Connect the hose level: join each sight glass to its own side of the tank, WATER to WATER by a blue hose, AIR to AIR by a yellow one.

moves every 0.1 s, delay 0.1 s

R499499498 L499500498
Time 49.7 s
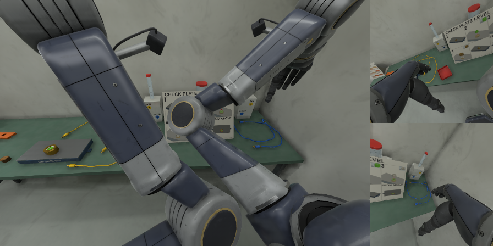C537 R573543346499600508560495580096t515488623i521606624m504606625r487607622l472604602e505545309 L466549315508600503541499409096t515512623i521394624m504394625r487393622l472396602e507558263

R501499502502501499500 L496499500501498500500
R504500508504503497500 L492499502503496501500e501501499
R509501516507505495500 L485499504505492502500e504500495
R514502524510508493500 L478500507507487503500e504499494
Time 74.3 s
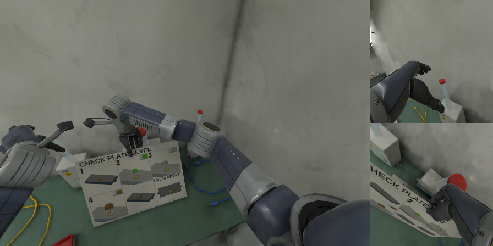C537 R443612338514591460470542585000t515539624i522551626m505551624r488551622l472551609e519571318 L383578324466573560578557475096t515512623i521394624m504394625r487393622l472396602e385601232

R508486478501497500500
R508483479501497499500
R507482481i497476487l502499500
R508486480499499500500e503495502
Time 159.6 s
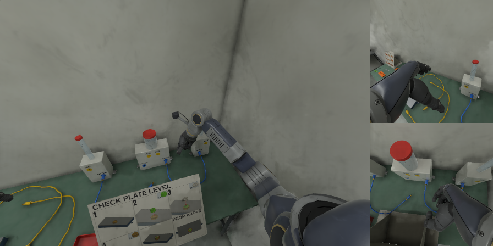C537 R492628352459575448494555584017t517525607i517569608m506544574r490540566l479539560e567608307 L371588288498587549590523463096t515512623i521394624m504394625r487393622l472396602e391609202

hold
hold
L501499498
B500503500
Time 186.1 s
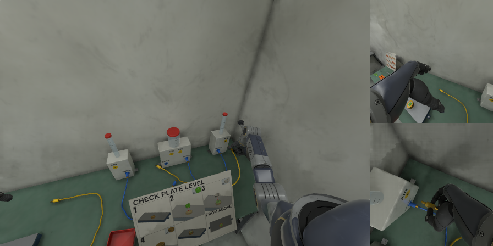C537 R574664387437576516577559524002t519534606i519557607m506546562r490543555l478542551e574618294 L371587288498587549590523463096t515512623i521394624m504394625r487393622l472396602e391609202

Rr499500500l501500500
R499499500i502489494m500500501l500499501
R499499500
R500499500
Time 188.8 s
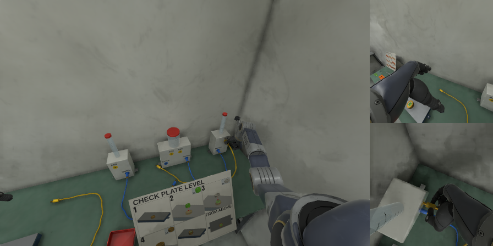C537 R572664400436575518576559527002t517534606i519557608m506546562r489543556l478542551e571609305 L371587288498587549590523463096t515512623i521394624m504394625r487393622l472396602e390609203

R494496511
R493496511
R493495512
R493496512
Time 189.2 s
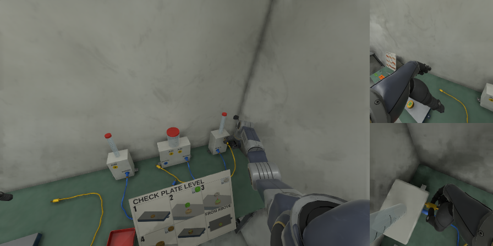C537 R570664403436575517576559527002t516535605i518557607m506546562r489543556l478542551e570606309 L370587289498587549590523463096t515512623i521394624m504394625r487393622l472396602e390609204

R495497508
R498498503
R499499500
R499499500
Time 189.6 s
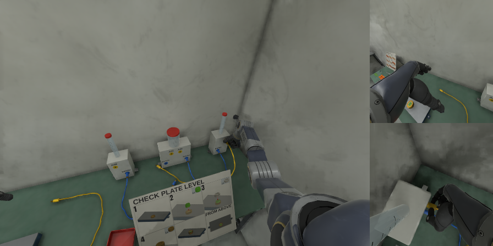C537 R570664403436575518576559527002t517534605i518557607m506546562r489543556l478542551e570605309 L370587289498587549590523463096t515512623i521394624m504394625r487393622l472396602e390609203

R499499501500499500500t504520488i505480486
hold
hold
R499499498
R500499496t502516491i503484490
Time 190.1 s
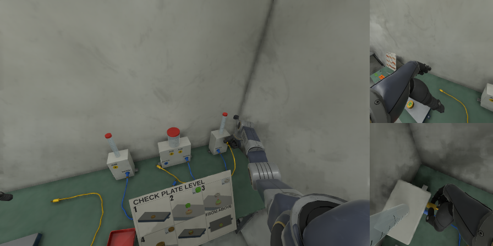C537 R571664403436575518576559527002t517535605i518557607m506546562r489543556l478542551e570606308 L371587288498587549590523463096t515512623i521394624m504394625r487393622l472396602e390609203

Rt500505497i501494497
R500499499t499499500i499500500
R500500500t499497501i499501500
Rt500496500i500502499
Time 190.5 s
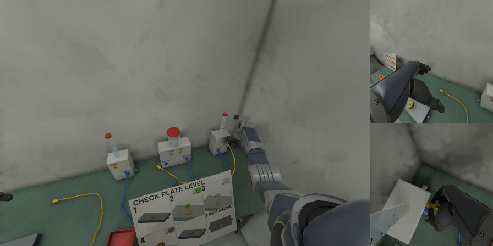C537 R571664402436575518576558528003t517534606i518559608m506546562r489543556l478542551e571607306 L371587288498587549590523463096t515512623i521394624m504394625r487393622l472396602e391609202

Rt500496499i500503499
R500499499t500491501i499511500m500499505r500498503l501498504
R505493497500499500500t500494501i499509500m500499506r500499503l500499503
R510486493i499505500m500500506r501498506l501498506
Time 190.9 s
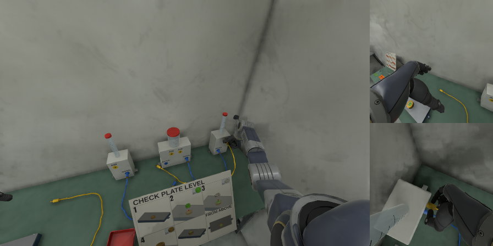C537 R570664402436575518576559528012t517527606i518564608m506545564r489543557l478541552e570606307 L371587288498587549590523463096t515512623i521394624m504394625r487393622l472396602e390609202

R515475487500497500500m500500506r500499504l500500503e514502492
R515468481499493499500t500501500m500499505r500500504l500500503e517502490
R500469476498489498500m500499504r500500502l500500502
R482474473498486498500r500500502
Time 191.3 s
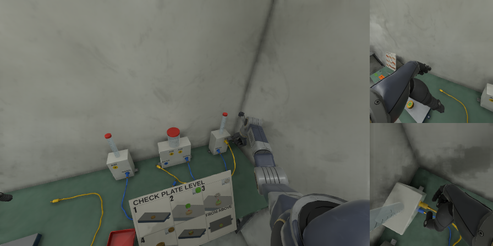C537 R576654397436576514575558532017t517524607i517569607m506544572r490541563l478540557e576608303 L371587288498587549590523463096t515512623i521394624m504394625r487393622l472396602e391609202

R468482474498484498500r500500502l501500501
R460489476497484497500r500500502l501500501
R458493479498485497500r500499501
R462496482498486498500
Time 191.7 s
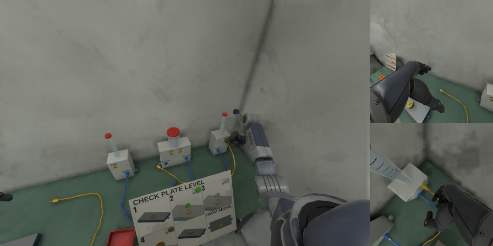C537 R564646386438579497569556546016t517525607i517569607m506544574r490541565l479540559e575613299 L371587288498587549590523463096t515512623i521394624m504394625r487393622l472396602e390609202

R475498488498490499500
R489499494499495500500
R497499497500498500500
R500499499500499500500
